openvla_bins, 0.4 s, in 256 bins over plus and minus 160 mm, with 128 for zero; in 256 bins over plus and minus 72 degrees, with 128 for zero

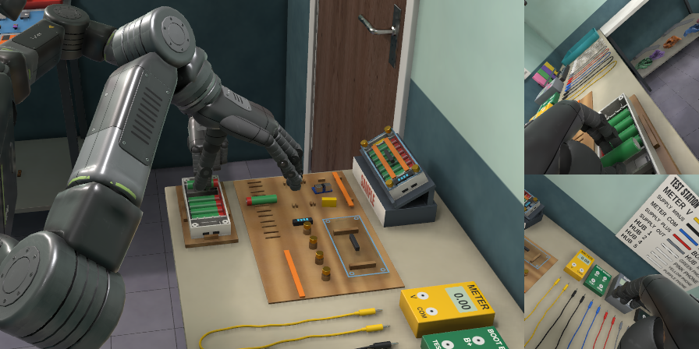R -22 4 952, 0 85 52, 98 -10 16, 96, tips 15 -12 123, 21 106 124, 4 106 125, -13 107 122, -28 104 102. L -124 15 1525, 5 96 29, -18 -28 94, 13, tips 15 -34 124, 23 -62 125, 7 -62 125, -10 -43 56, -22 -42 51. Base. Camera 856, 0 -85 -52

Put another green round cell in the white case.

128 128 128 128 128 128 255 128 128 128 128 128 128 128 128 128 128 128 128 128 128 128 128 133 130 120 130 127 0 128 129 128 128 126 129 127 126 129 128 128 128 128 128 128 128 128 128
